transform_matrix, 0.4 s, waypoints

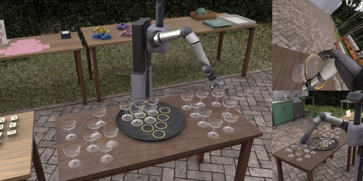R 594 -263 106, 0 0 -100, 100 6 0, 81, tips 13 -16 101, 18 95 102, 3 94 103, -11 94 100. Base. Camera 718 -2039 1055, -35 80 -48, 92 39 -3
matrix: -0.065 0.998 0.000 0.594 0.998 0.065 0.000 -0.263 0.000 0.000 -1.000 0.106; gripper: 0.081; thumb: 0.013 -0.016 0.101; index: 0.018 0.095 0.102; middle: 0.003 0.094 0.103; ring: -0.011 0.094 0.100
base: 0.000 0.000 0.000

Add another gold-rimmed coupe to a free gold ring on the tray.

matrix: -0.065 0.998 -0.001 0.594 0.998 0.065 -0.001 -0.263 0.000 -0.001 -1.000 0.106; gripper: 0.071; thumb: 0.012 -0.009 0.103; index: 0.017 0.086 0.105; middle: 0.003 0.080 0.105; ring: -0.011 0.078 0.102
base: 0.000 0.000 0.001
